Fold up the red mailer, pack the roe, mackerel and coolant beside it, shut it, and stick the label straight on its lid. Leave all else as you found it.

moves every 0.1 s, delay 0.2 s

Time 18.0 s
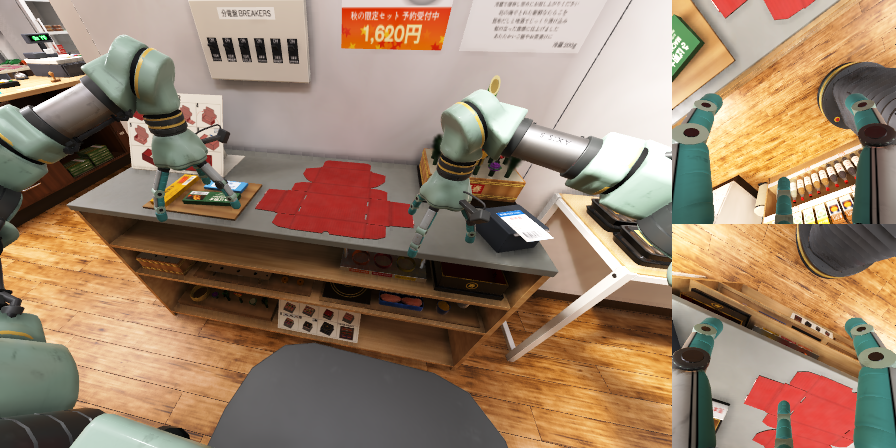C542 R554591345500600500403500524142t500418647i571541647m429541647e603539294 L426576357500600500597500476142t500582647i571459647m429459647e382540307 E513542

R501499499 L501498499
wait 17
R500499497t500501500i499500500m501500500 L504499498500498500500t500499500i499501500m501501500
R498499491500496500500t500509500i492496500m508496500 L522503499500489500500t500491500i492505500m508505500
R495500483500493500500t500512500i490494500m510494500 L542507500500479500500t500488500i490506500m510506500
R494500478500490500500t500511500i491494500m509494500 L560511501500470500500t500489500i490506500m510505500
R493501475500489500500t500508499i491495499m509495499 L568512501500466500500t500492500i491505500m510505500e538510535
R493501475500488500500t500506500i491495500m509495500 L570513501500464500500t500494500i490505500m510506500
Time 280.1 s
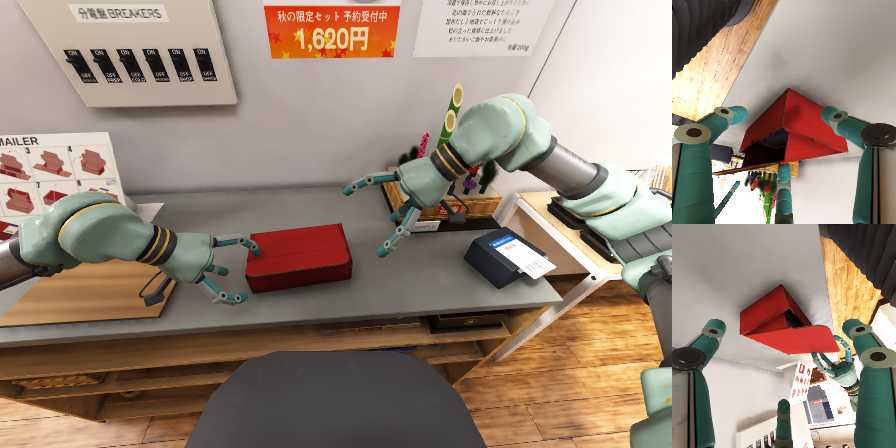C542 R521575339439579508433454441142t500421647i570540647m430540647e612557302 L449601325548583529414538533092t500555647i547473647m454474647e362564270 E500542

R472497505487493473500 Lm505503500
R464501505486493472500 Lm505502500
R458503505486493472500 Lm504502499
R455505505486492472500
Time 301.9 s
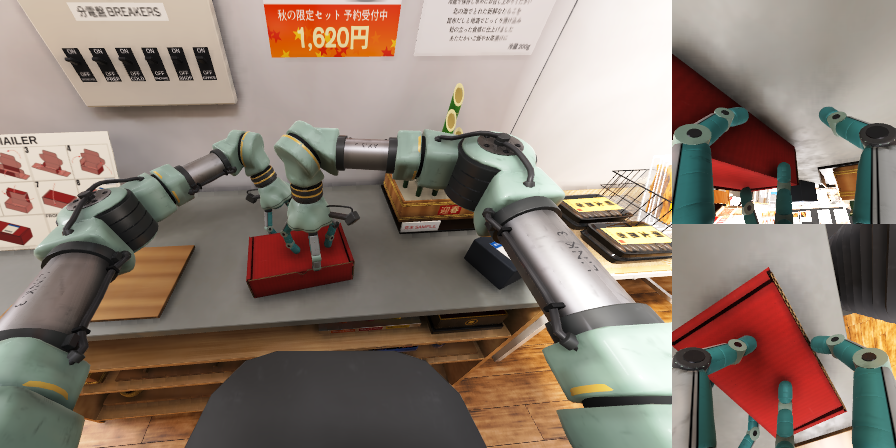C542 R487600338501600492426496433057t500461641i531518639m471518638e554539322 L470608373540591489486518597080t500548646i541476646m458476646e412556317 E500542

R544461476503505500500t500505497i493496499m504497499 L461447483501496503500t500488487i489506488m511506488
R551469477505507501500t500503499m505497499 L460463474502489507500t500488491i491505493m510506492
R557475478505508501500t500504500 L458476464504481512500i492505498m509505497
R563479478506508501500t500497502i496497498m505497498 L457485451505476515500i495503500m506503499
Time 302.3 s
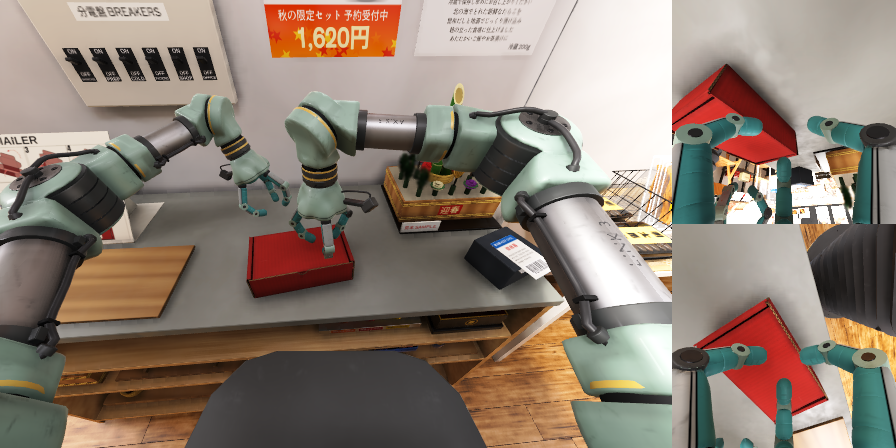C542 R495589334501600494425497434037t500472633i522513633m478513633e563533320 L459592372540591490485517597051t500535638i528484635m471483636e405548314 E500542

R569482478506508501500t500507496i487493492m513492493 L457489439506473517500t500498499i496503499m504502499
R575486479506508501500t500503498i497498498m502499499 L460491430506472517500t500496499
R576490480505508501500t500509496i494497497m505497497 L464493424506472517500t500504501i496502498m504503498
R558495485t500500502i507504504m493504504 L470494422505472517500t500497500i499500500m501501500
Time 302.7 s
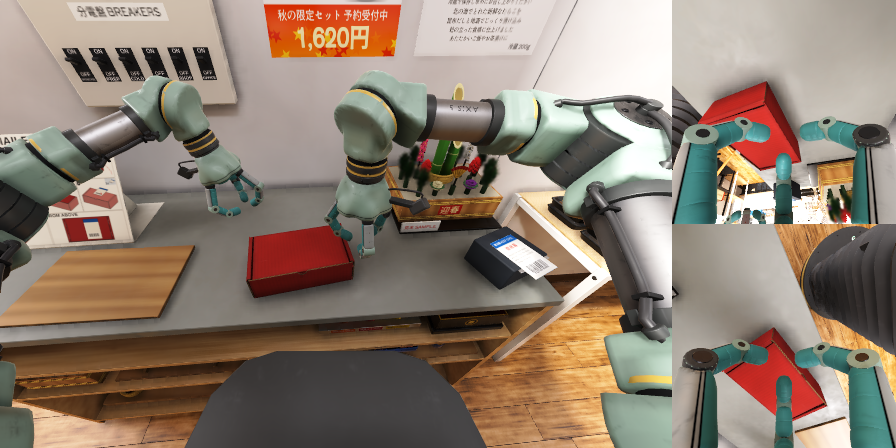C542 R514582327500600500419500441027t500473633i517509631m483510631e583529314 L445586359527596502462509592035t500527633i521488633m479487633e387544302 E500542

R534497491502503500500 L476494424504472516500t500497499i497501499m503502499
L483493428501469512500t500492497i494503497m505503497
R503499499 L489493433498466507500t500498500i501500501m499499501
L495492436495463501500
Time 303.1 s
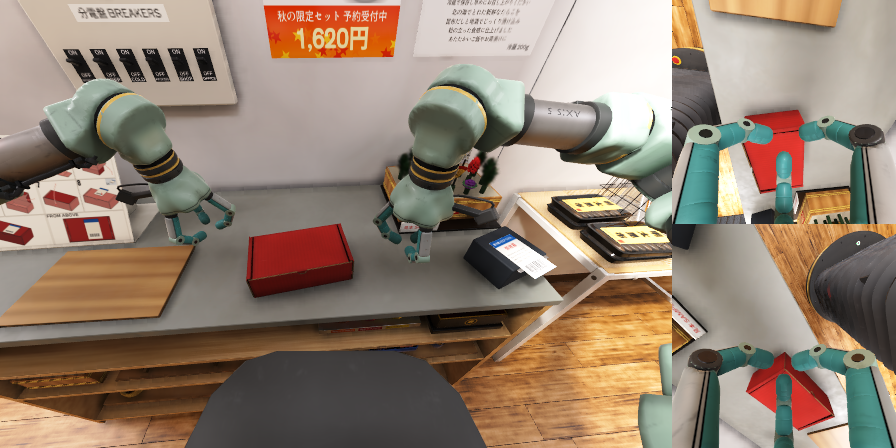C542 R533580323498600505416501446027t500478632i518510632m482510632e602529305 L432584334504599515433492574028t500524632i518489632m482489632e372540286 E500542

L499491438494461498500i504498502
L503490438493460495500
L505490441492462495500
L505492456494472496500
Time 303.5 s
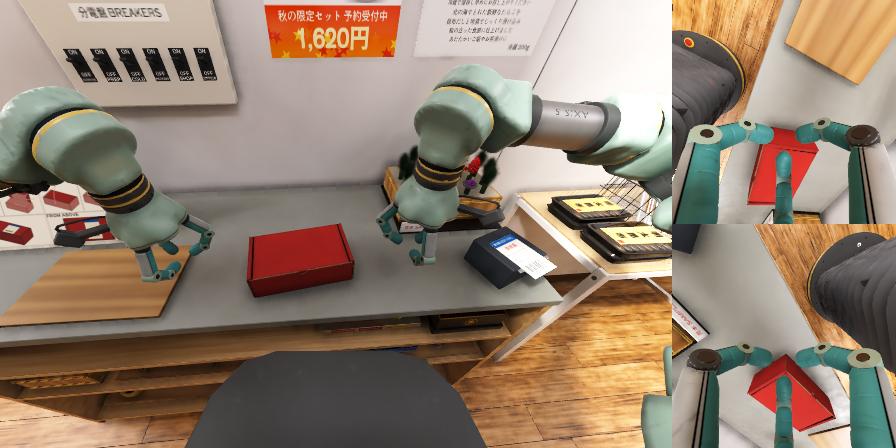C542 R534580323499600505416502447029t500477633i520511632m480511632e603529305 L430582314497599512410492542029t500523633i519489632m481489633e369540281 E500542

L504495474
hold
L502498496498498499500
hold
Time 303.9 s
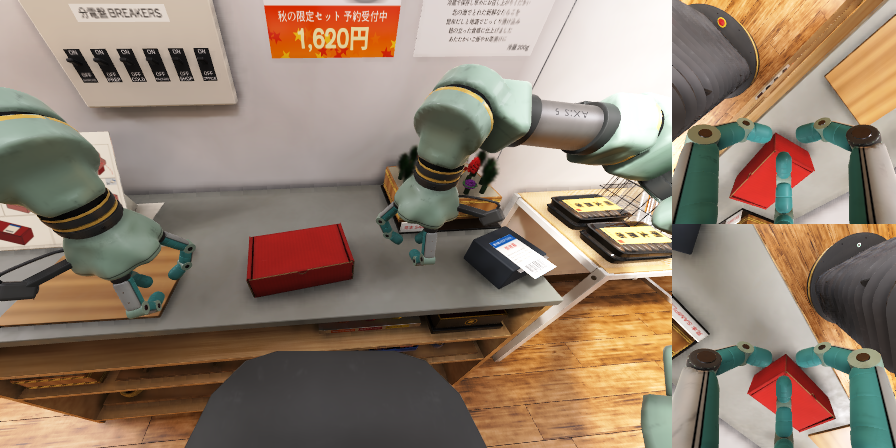C542 R534580323499600505416502447029t500477633i520511632m480511632e603529305 L431580301498600507401497515030t500523633i520489633m480488633e367541279 E500542

hold
L501499499
B496501496
B485504487
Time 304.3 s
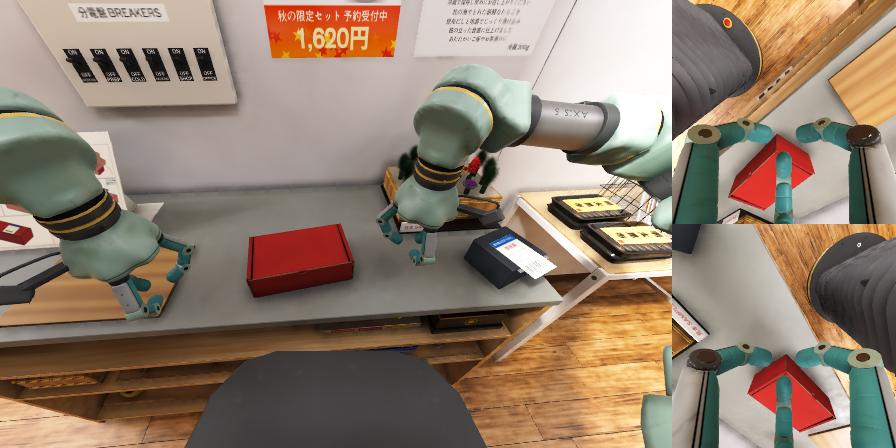C542 R534580323499600505416502447029t500477633i520511632m480511632e603529305 L431580301499600505401498513030t500523633i520489633m480488633e367541279 E500542

B470509473
B456514461
B447517454
B445517452
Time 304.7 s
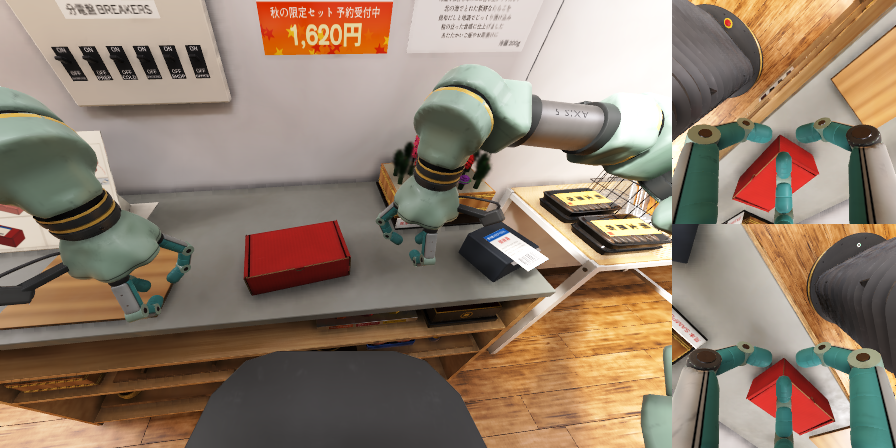C543 R534580321499600504416501447029t500477633i520511632m480511632e603528298 L431580299499600504401498514030t500523633i520489633m480488633e367540276 E500542

B449516455
B459513463
B473508476
hold
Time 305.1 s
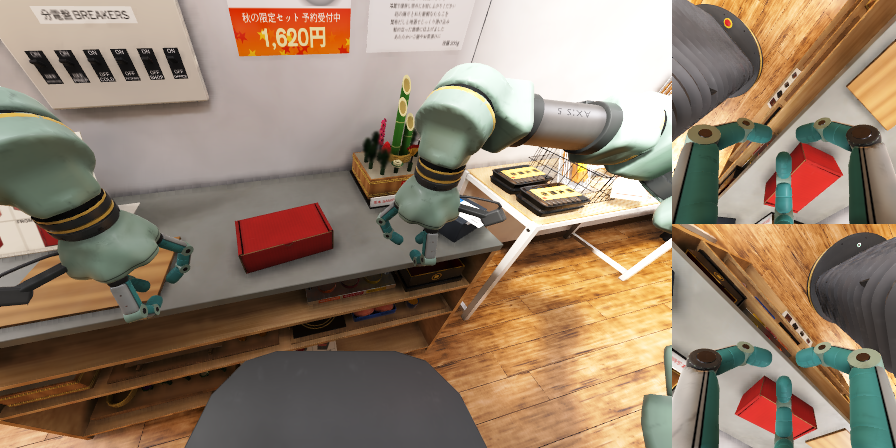C542 R534579323499600506416502446030t500477633i520511632m480511632e603529307 L431580301499600505401498513030t500523633i520489633m480488633e367541281 E500542

hold
hold
hold
hold
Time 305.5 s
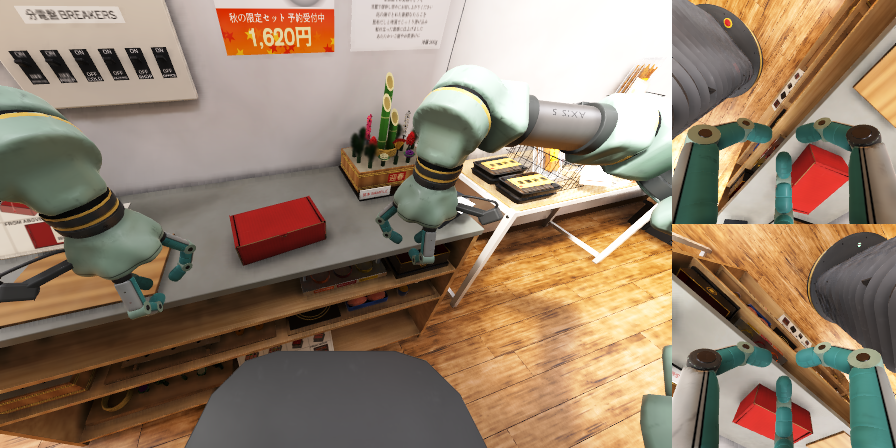C542 R534580323499600505416502446030t500477633i520511632m480511632e603529305 L431580301499600505401498514030t500523633i520489633m480488633e368541280 E500542

hold
hold
hold
hold
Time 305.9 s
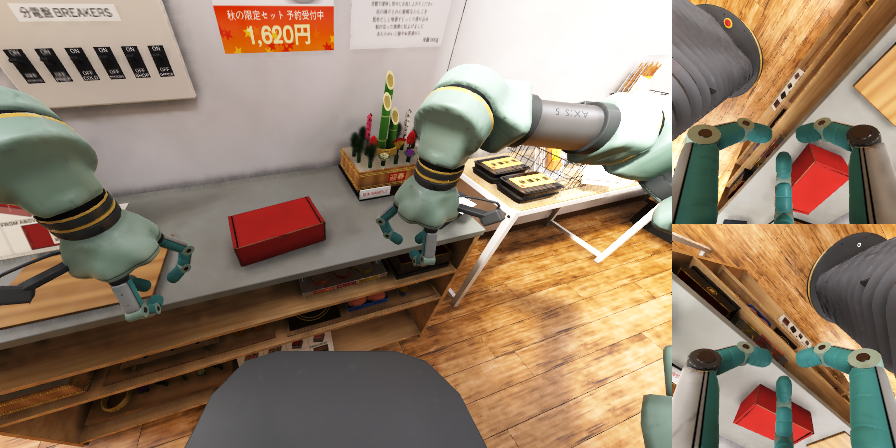C542 R534580323499600505416502446030t500477633i520511632m480511632e603529305 L431580301499600505401498514030t500523633i520489633m480488633e367541279 E500542

hold
hold
hold
hold
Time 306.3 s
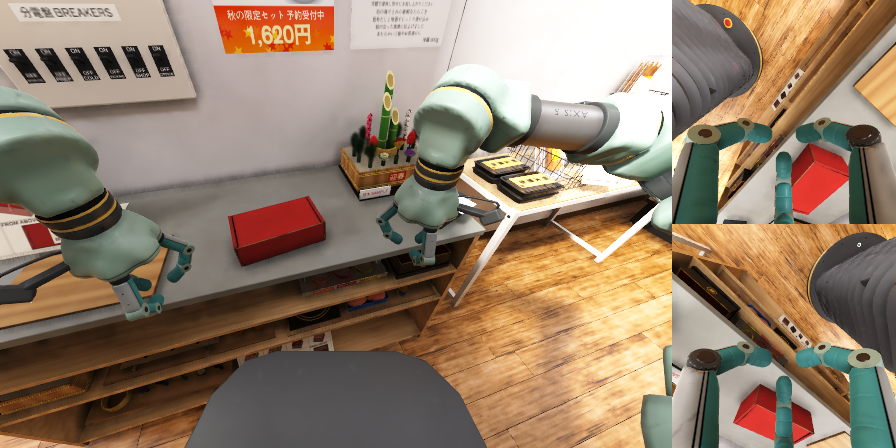C542 R534580323499600505416502447030t500477633i520511632m480511632e603529305 L431580301499600505401498514030t500523633i520489633m480488633e367541279 E500542

R501500499499499500500
R501500499499497501500
R502501499497495501500
R502502499496492502500
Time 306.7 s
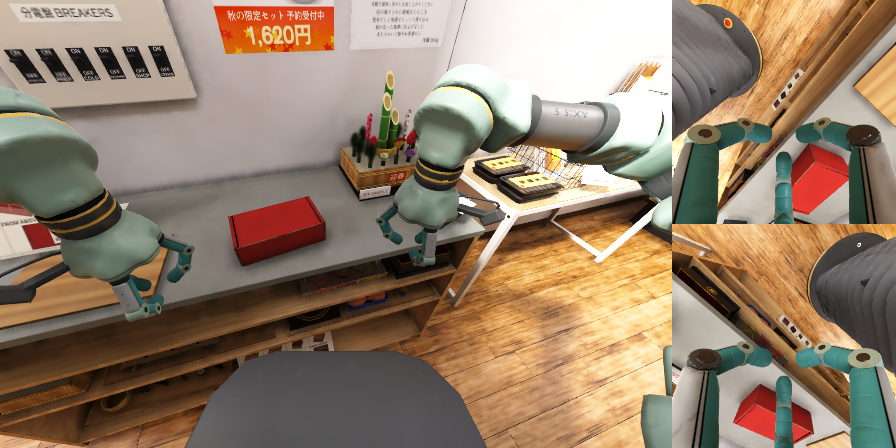C542 R534580323499600505416502446030t500477633i520511632m480511632e603529305 L431580301499600505401498514030t500523633i520489633m480488633e367541279 E500542

R502503498495490503500
R502504498494488504500e507504497
R503505498494486506500e507504496
R503505498493484507500e510505495
